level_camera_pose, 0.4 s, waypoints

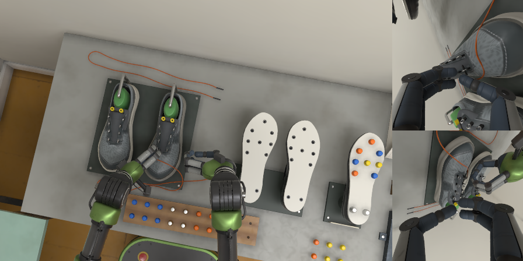R -29 1282 102, -63 65 42, -78 -54 -32, 3, tips 0 -11 129, 12 10 130, -12 10 131. L -147 1349 119, 57 52 63, -51 83 -22, 3, tips 0 11 130, 12 -9 131, -12 -9 131. Base. Camera 1452, -1 99 13, 100 1 0
R493820275437565542422446468003t500500500i500500500m500500500 L463837280557552563449583478003t500500500i500500500m500500500 B500500500

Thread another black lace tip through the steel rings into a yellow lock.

R493821275437565542423446467003 L464837280566561545425554538003t500501500
